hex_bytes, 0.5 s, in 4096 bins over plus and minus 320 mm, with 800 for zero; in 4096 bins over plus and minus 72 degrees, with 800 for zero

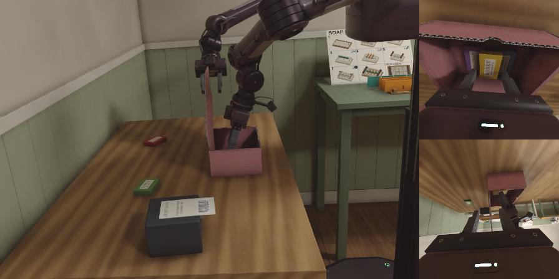R -16 291 1400, -4 64 -77, 100 0 -5, 45. L 35 423 1197, -31 95 2, -5 0 -100, 58. Base. Camera 483, -2 32 95, 100 7 0

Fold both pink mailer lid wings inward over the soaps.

8008008018008008009757D39C562D9607C4A1A975800800800
